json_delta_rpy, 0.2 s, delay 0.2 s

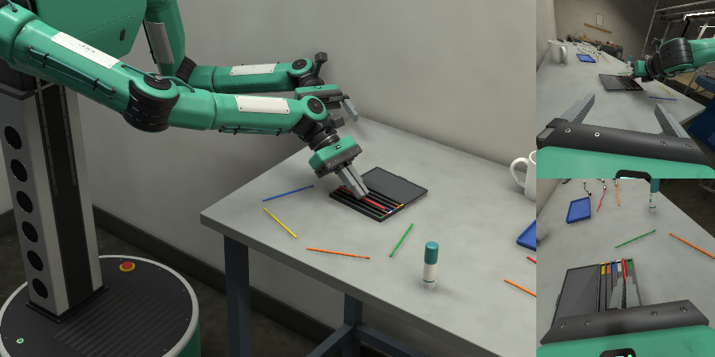R 763 142 36, 79 -13 -60, -16 -99 0, 4. L 554 342 69, 80 -59 -10, -59 -81 5, 110. Camera 1593 -1288 1068, -52 68 -52, 80 60 -1

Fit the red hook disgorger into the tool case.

{"right": {"position": {"x": -0.3, "y": -0.1, "z": -2.0}, "grip": 0.00}, "left": {"position": {"x": 0.0, "y": -0.1, "z": 0.0}}}
